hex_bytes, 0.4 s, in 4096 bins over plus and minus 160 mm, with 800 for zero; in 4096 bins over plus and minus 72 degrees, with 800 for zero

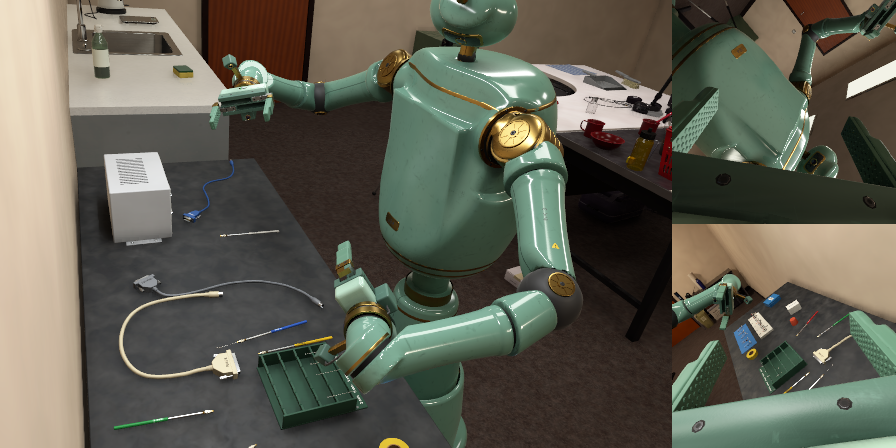R -166 414 1175, 3 16 -99, -96 27 1, 110. L 103 512 754, 0 6 100, -59 -80 5, 110. Camera 816, 6 49 87, 99 -11 0

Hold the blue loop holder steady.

8528DFB7D7DB9C6911000801808800800800800000
